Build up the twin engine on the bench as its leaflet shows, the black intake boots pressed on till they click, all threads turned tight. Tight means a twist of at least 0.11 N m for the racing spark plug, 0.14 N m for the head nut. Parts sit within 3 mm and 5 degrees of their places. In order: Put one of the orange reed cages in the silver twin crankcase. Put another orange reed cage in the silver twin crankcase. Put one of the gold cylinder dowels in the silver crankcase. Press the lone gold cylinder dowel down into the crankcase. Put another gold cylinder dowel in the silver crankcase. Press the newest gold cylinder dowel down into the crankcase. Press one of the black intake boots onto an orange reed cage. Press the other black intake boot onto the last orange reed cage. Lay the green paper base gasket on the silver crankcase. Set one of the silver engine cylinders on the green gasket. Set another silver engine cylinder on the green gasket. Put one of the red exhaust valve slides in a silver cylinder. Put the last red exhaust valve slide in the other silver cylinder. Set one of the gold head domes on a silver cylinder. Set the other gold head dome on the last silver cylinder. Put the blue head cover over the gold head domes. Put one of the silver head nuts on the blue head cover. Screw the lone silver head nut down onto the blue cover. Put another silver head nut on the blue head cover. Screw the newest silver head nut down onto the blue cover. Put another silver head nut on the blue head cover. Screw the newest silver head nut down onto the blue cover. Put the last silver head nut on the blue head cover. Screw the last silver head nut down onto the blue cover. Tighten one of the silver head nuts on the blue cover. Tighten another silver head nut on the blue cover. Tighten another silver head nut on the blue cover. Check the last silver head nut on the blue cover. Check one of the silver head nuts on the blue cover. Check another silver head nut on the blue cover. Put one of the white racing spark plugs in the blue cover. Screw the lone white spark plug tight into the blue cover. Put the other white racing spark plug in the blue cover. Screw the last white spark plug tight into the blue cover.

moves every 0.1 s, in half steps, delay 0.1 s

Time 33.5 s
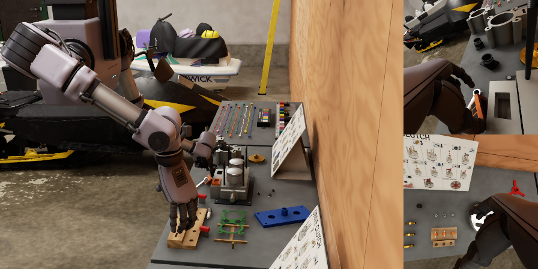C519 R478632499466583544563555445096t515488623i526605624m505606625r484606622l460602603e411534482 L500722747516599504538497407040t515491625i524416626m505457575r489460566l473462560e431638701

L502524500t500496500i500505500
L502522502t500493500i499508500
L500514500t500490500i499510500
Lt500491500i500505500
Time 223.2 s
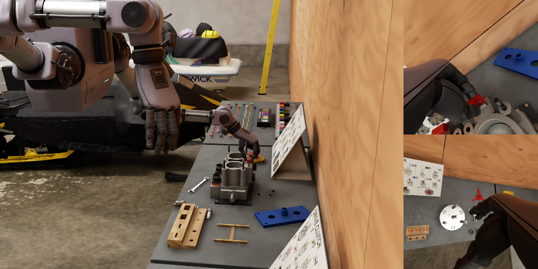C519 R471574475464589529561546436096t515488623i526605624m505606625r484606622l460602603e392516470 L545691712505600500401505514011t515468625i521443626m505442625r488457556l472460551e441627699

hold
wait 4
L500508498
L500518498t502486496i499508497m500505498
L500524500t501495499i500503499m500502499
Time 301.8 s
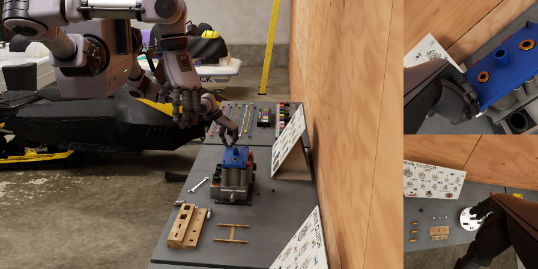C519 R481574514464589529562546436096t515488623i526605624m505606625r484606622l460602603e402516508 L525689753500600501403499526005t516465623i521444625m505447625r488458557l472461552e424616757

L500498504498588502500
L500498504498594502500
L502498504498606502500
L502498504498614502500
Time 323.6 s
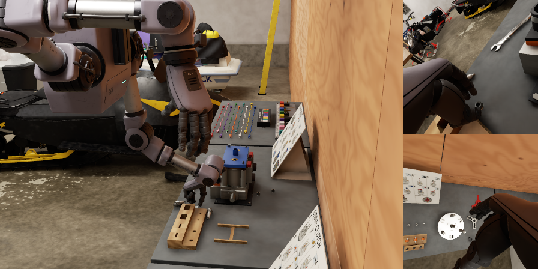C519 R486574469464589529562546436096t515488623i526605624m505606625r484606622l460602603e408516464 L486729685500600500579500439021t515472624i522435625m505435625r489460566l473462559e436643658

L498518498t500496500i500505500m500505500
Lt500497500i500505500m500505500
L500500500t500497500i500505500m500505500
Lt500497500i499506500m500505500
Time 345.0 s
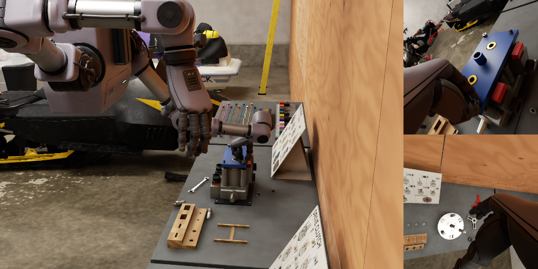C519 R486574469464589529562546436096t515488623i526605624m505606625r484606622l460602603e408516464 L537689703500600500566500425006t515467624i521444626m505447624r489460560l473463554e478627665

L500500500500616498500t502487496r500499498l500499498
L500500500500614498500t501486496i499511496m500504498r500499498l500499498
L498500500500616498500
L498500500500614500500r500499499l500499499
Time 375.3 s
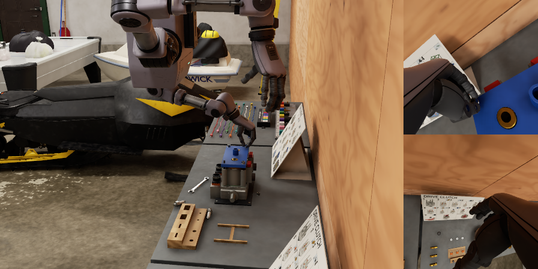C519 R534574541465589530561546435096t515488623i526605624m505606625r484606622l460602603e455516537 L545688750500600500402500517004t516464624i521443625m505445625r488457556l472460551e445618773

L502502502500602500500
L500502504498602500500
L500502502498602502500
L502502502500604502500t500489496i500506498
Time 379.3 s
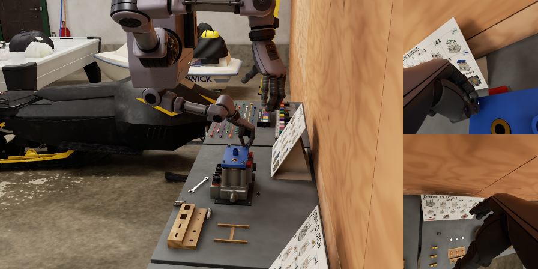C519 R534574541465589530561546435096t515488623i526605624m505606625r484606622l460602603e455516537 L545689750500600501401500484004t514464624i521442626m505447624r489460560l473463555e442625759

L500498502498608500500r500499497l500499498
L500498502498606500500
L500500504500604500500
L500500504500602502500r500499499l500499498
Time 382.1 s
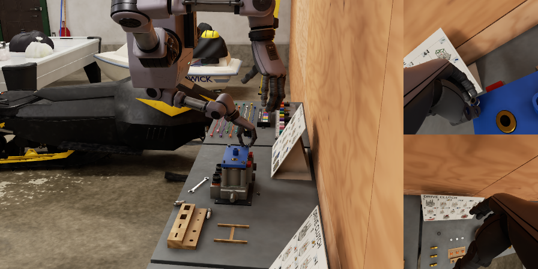C519 R534574541465589530561546435096t515488623i526605624m505606625r484606622l460602603e455516537 L545689751499600500403499476016t515469624i522437625m505437626r489460566l473463559e442628753

L502498498500384500500
L502498498502382500500
L500500498502386500500
L502500498502384500500t501499500i500502500m500502500
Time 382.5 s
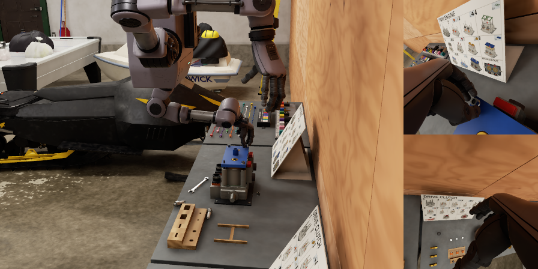C519 R534574541465589529561546435096t515488623i526605624m505606625r484606622l460602603e455516537 L545689750500600499444499417016t514469624i522437625m505437626r489460566l473463559e449637733

L502500500500384502500t501495500i500505500m500505500
L502498500500390502500i499505500m500505500
L500498500502422502500t500498500i499506500m500506500
L500498500502464502500t500501500i499506500m500506500
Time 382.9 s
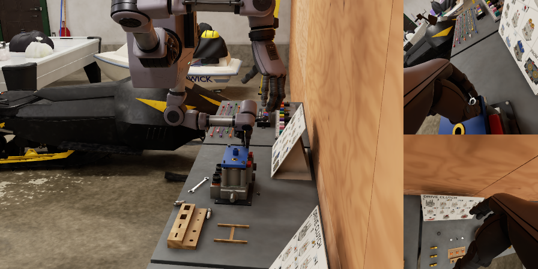C519 R534574541465589529561546435096t515488623i526605624m505606625r484606622l460602603e455516537 L545689750501600499522499403011t515467625i521441626m505441626r489460566l473463559e468642725

L498500502500526502500m500506500
L500500502500580502500t501497499i500502499m500501499
L498502498500608500500t501490497i500503498m500502498r500500499
L500500498500614500500t501484495i500506497m500504497r500500497l500500498
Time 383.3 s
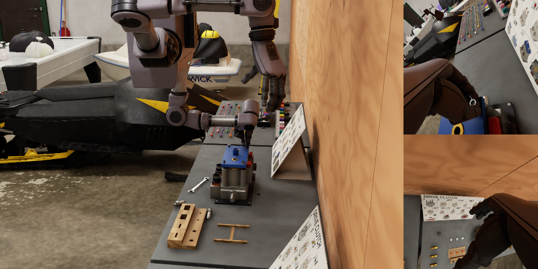C519 R534574541465589530561546435096t515488623i526605624m505606625r484606622l460602603e455516537 L545689751500600500511500401008t515469625i521444626m505447626r489460566l473463559e466642725

L500498500500616498500t501484495i499510497m500506497
L500498500500614498500r500500497l500500497
L498498502500616498500i499510496m500504498r500500497
L500498502500616498500i499511496l500500498
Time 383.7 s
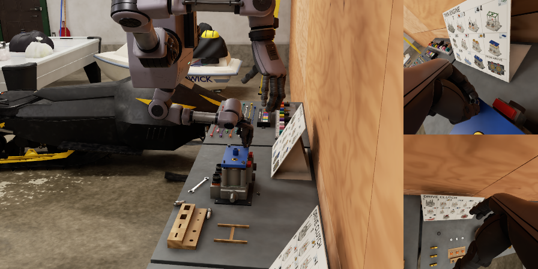C519 R534574541465589530561546435096t515488623i526605624m505606625r484606622l460602603e455516537 L545689750499600500434499425005t515465624i521443626m505448624r489460563l473463557e447636735

L500498500498614498500r500500497l500500498
L498498500498616498500
L498498500498614500500m500503499r500499497l500499498
L498498500498610500500
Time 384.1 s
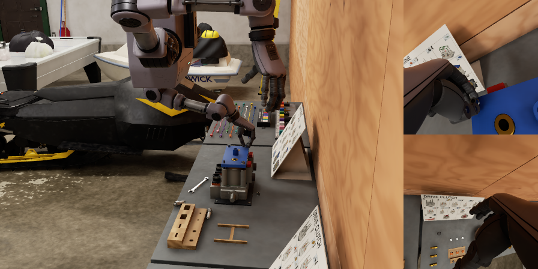C519 R534574541465589530561546435096t515488623i526605624m505606625r484606622l460602603e455516537 L545689750500600501400500499004t515465624i521443626m505448624r489460559l473463555e443622765

L498498502498606500500
L498500502498600500500t501487496i499512495m500504498r500499498l500499498
L498500502500600502500
L498500502500602502500
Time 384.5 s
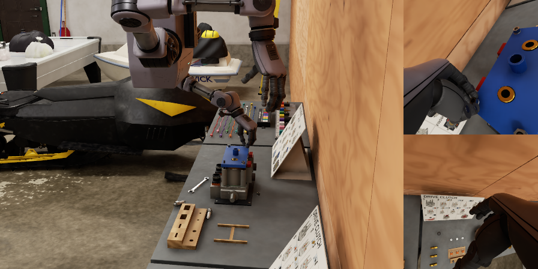C519 R534574541465589530561546435096t515488623i526605624m505606625r484606622l460602603e455516537 L545689750501600501428500570004t515464624i521442626m505447625r488459557l473462553e459606790

L498498502498606502500t501493498i499508498m500502499
L498498502498612502500t500499500i500502500m500501500r500500501l500500501
L498498500498600502500t500501500i500501500m500500499
L498498500498562502500t500501500i500500499m500500499
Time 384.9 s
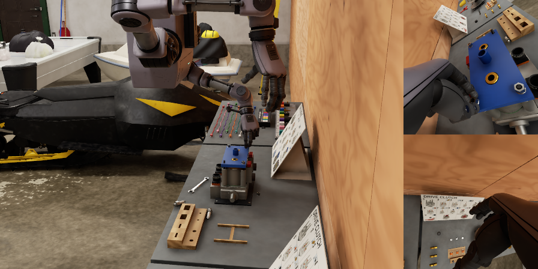C519 R534574541465589529561546435096t515488623i526605624m505606625r484606622l460602603e455516537 L545689750501600501497499600005t515464624i521441627m505447625r488458556l473461552e474609791

L498500502500510502500t500501500m500499500
L498500502502448502500i500499499m500499500
L498500502500406502500t500504500i500496500m500496500
L498502502500392502500m500495500
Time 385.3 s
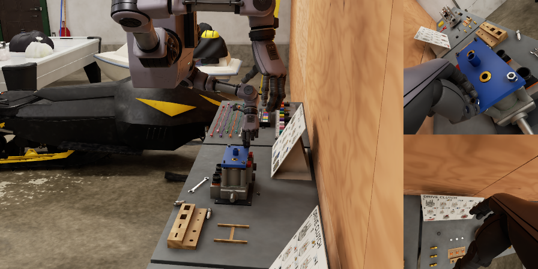C519 R534574541465589529561546435096t515488623i526605624m505606625r484606622l460602603e455516537 L545689750501600501508499600008t514466624i522440626m505445625r488458557l473461553e476612789

L500502500500392500500
L500500498498398498500t500500499
L500498498498398496500t500499500
L500498496500396496500m500501500
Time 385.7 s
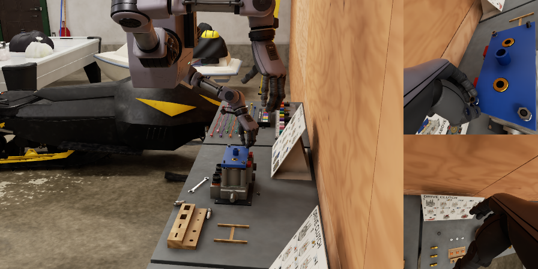C519 R534574541465589530561546435096t515488623i526605624m505606625r484606622l460602603e455516537 L545689751499600501437498578016t514470624i522437626m505440625r488458557l473461553e463604793

L500498496500396498500t500499500
L502498496500392498500m500498500r500502504l500501503
L502498498502390498500i500500499r500501505l500501505
L502500498502384498500i500501499r500501506
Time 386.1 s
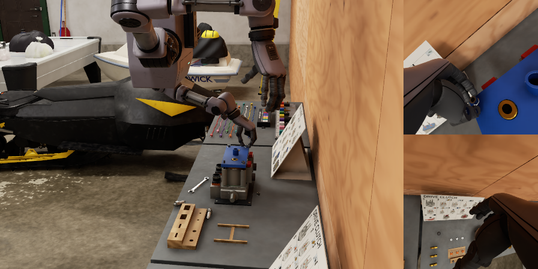C519 R534574541465589530561546435096t515488623i526605624m505606625r484606622l460602603e455516537 L545689751499600500401499514014t514468624i522436626m505441625r488458558l473461553e445618772

L502500498502384498500t500501500r500500505l500501504
L502498500502384498500m500499501r500501504
L502498498502384500500
L502498498502382500500
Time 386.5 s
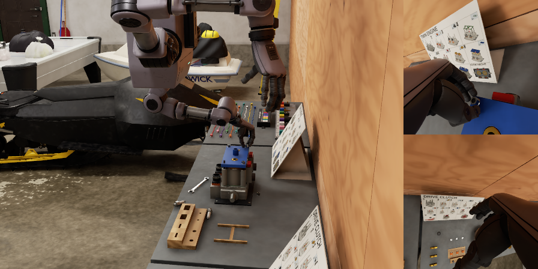C519 R534574541465589529561546435096t515488623i526605624m505606625r484606622l460602603e455516537 L544689751499600499423499436016t514469624i522437625m505438625r489460565l473463559e444633741

L504498498502384500500t501501501m500501500r500500501
L502500500502386500500t501497501i500504500m500504500
L502498500500384500500t500496500i500505500m500506499
L502498500502412500500t500494500m500506500
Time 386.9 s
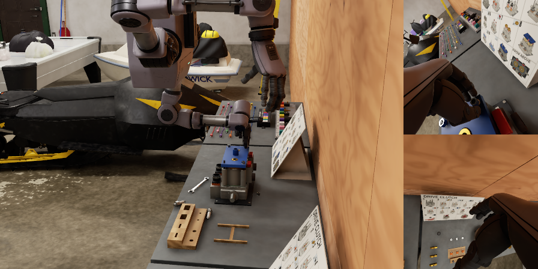C519 R534574541465589529561546435096t515488623i526605624m505606625r484606622l460602603e455516537 L544689750500600499498499400016t515469625i522438625m505439626r489460566l473463559e462641725

L502498502502448502500t500499500i500505500m500505500
L500500500500480502500i500505500m500505500
L500500502500492500500i500503500m500506500
Lt501490498i500502499m500502499r500500499
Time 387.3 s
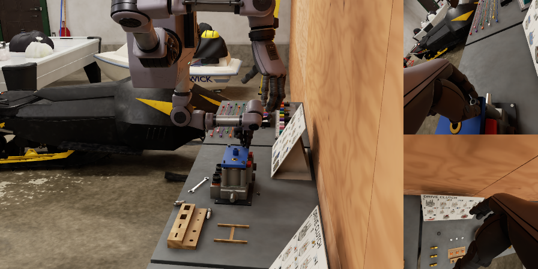C519 R534574541465589530561546435096t515488623i526605624m505606625r484606622l460602603e455516537 L545689750500600500539500408009t514468625i521443626m505445626r489460566l473463559e473643725

L502500500t502484495i500503498m500503497r500500497l500499498
Lt502480493i500505497m500504496l500500497
Lt502482494i499506497m500506496r500500497
L500498502500512500500t502484495i499507498r500500497l500500498
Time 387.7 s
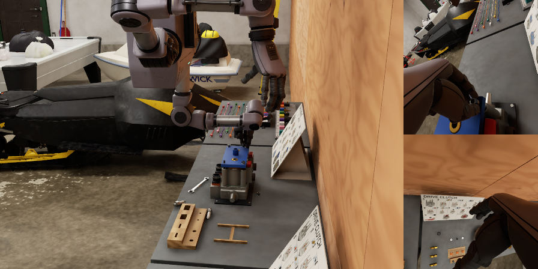C519 R534574541465589530561546435096t515488623i526605624m505606625r484606622l460602603e455516537 L545689750500600500540500409006t514466625i521443625m505446625r489460564l473462557e474643725

L500498504500552500500l500500498
L500498504500592500500t503485495i499508497r500500497l500500498
L500498502502610498500
L500498502502614498500t503484495m500504498r500499497l500499498
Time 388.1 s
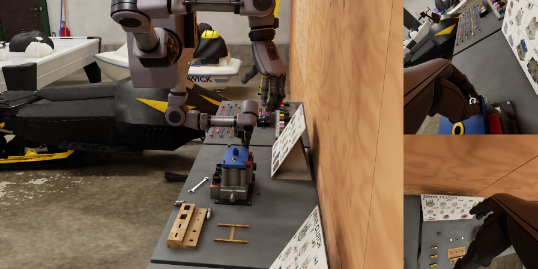C519 R534574541465589530561546435096t515488623i526605624m505606625r484606622l460602603e455516537 L545689750499600499507499400005t514465624i521443625m505447624r489460561l473463555e465642725

L500498504500614498500
L500498504500616498500
L500498502500618498500t502484495m500503499r500499498l500499498
L502498502500618498500
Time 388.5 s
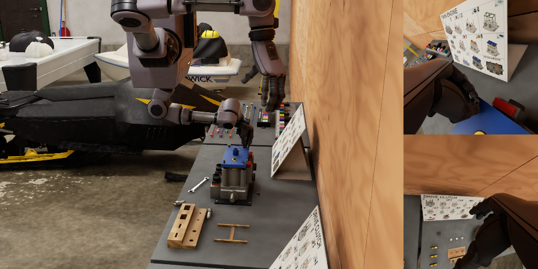C519 R534574541465589530561546435096t515488623i526605624m505606625r484606622l460602603e455516537 L545689750499600500431499427005t515465625i521443625m505448624r488459558l473462553e446635736

L502498502500616498500
L500498502498616498500t501485495i499509497m500501499r500498499l500499499
L500498500498610498500
L500498500498610500500
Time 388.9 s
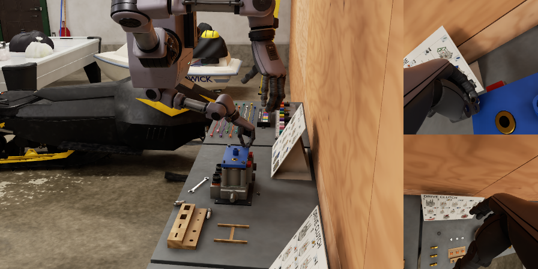C519 R534574541465589530561546435096t515488623i526605624m505606625r484606622l460602603e455516537 L545689750500600501401499513003t514463624i521441625m505449623r488457556l472460551e446617774

L500498498498606500500t502487496i499511496m500501500
L500498500498604500500
L500500500498602502500
L500498500498604502500
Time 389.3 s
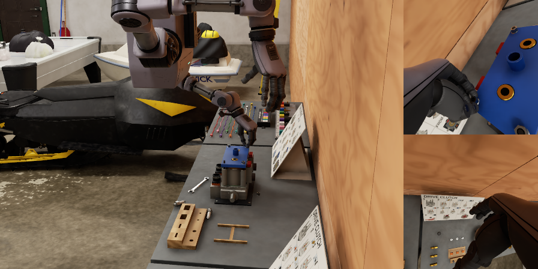C519 R534574541465589530561546435096t515488623i526605624m505606625r484606622l460602603e455516537 L545689751501600501430500572003t513463624i521441626m505449624r488457555l472460551e459606791

L498498498498608502500t501494498i499506498m500501500
L498498498498610502500t500501500i500501500m500499500
L498498498498594502500i500501500
L496498498498556502500t500501500i500499500m500499500
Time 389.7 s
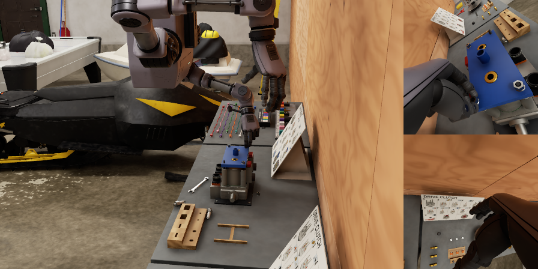C519 R534574541465589529561546435096t515488623i526605624m505606625r484606622l460602603e455516537 L545689750501600501501499600004t513463624i522440626m505448624r488457555l472460551e475611790

L496500500500498502500m500498500
L496502502502436502500t500501500i500499500m500498500
L494502502502402502500t500504500i500496500m500494500
L496502500500394500500t501504499i500496499m500494500
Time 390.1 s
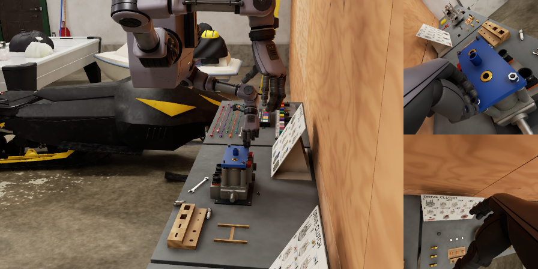C519 R534574541465589530561546435096t515488623i526605624m505606625r484606622l460602603e455516537 L545689750500600500504500600007t513465624i522439626m505447624r488457555l472460551e476612789

L498500500500394498500i500496500m500495500
L498500498498396498500t500501500i500497500
L500498496498398496500i500497500m500501500
L500498496500398496500t500499500i500498500
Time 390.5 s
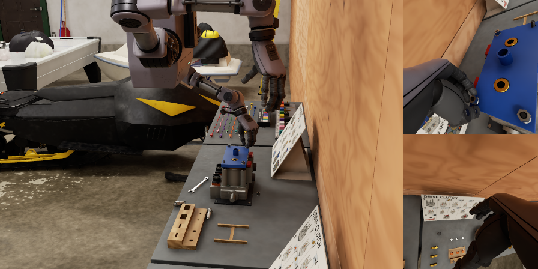C519 R534574541465589530561546435096t515488623i526605624m505606625r484606622l460602603e455516537 L545689751498600501434498575016t514469624i522435625m505440624r488457555l472460551e462605792

L500498496500396498500t500499500i500499500m500501500r500501501l500500501
L502498496500392498500t501500500i500503500m500497501r500502505l500501504
L502498498502386496500i500504500r500501505l501502505
L500498498502384498500m500497501r500501505l501502506
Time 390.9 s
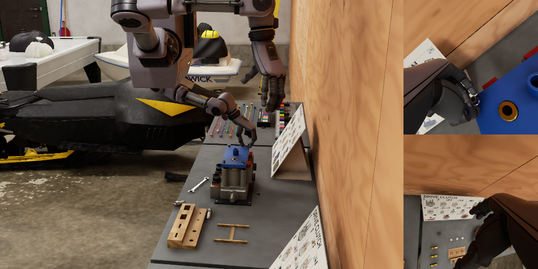C519 R534574541465589530561546435096t515488623i526605624m505606625r484606622l460602603e455516537 L545689751498600499400498509016t514468624i522434625m505441624r488458557l472460552e445619770

L502498498502384498500t501500500r500501505
L504498500502384498500l500500503
L502498498502386498500r500501503
L500498500502384500500r500501502
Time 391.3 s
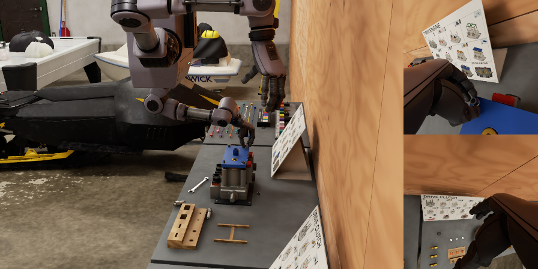C519 R534574541465589529561546435096t515488623i526605624m505606625r484606622l460602603e455516537 L545689750499600499426499432016t515469624i522437625m505438625r489459564l473462558e445634739

L502498500502384500500i500501500m500501500l500500501
L502498500502386500500t500497500i500504500m500504500r500500501
L502498500502388500500t500496500i500505500m500505500
L502498502502418502500i500505500m500505500
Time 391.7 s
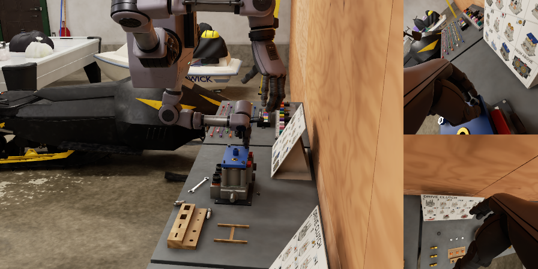C519 R534574541465589529561546435096t515488623i526605624m505606625r484606622l460602603e455516537 L545689750500600499501499400014t515468624i522439625m505440625r489460566l473462559e463641725

L502496504502458502500t500496500i500501500m500505500
L498498502502520500500t500501500m500505500
L498500502500576500500t501497499i500502499m500501499
L498502502500606500500t501492497i500505498m500502498r500500498l500500499
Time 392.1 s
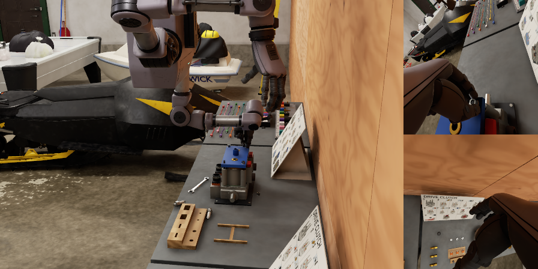C519 R534574541465589530561546435096t515488623i526605624m505606625r484606622l460602603e455516537 L545689750500600500530500405008t514467625i521441626m505445626r489460566l473462559e471643724

L500500502500614498500t501487496i499507498m500503497r500500497l500500497
L500498502500616498500t501487496m500504498
L500498502500616498500t501486496i499507498r500500497
L500498502500616496500r500500497l500500498
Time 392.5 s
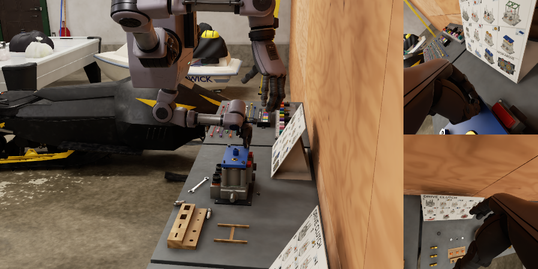C519 R534574541465589530561546435096t515488623i526605624m505606625r484606622l460602603e455516537 L545689750499600500453499412006t515465624i521443625m505446624r489460563l473462557e452638730

L500498502500616496500l500500498
L500498502500616498500t500487496r500500497l500500498
L500498502498616498500l500499498
L500498502498614498500
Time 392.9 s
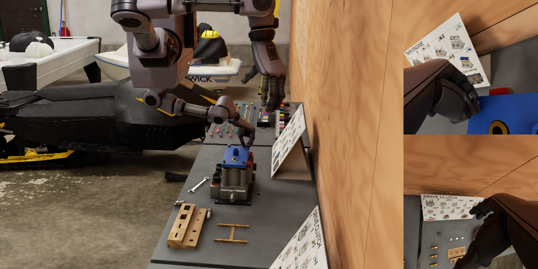C519 R534574541465589530561546435096t515488623i526605624m505606625r484606622l460602603e455516537 L545689750499600501401499486005t515465624i521442625m505447624r489460560l473462554e443623764

L500498502498612500500i499508497r500499498l500499498
L500498502498606500500
L500498502498600500500
L500500502500600502500i499509497r500499499l500499498
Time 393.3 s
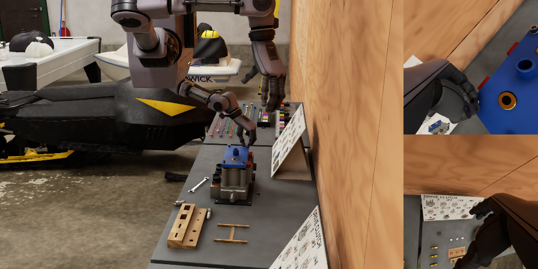C519 R534574541465589530561546435096t515488623i526605624m505606625r484606622l460602603e455516537 L545689750500600501416500555005t515464624i521442625m505446624r488459557l473461553e453610785

L500500502500602502500
L500498502498604502500t500493498i500506498m500502499l500500499
L500498502498610502500t500498500i500501500m500501500l500501501
L500498500498602502500t500501500i500500499m500499500r500501501
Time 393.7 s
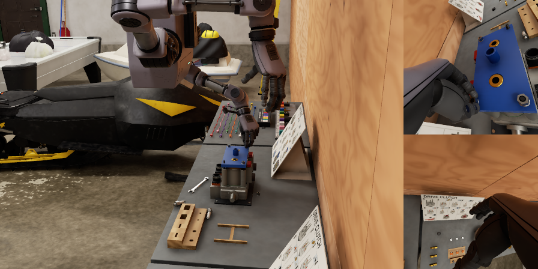C519 R534574541465589530561546435096t515488623i526605624m505606625r484606622l460602603e455516537 L545689750500600501475499597005t515464624i521441626m505446624r488458557l472460551e471606793

L500498500498566502500i500499500
L498500500500530502500t500501500
Li500499500m500498500
Lt500503500i500497500m500496500
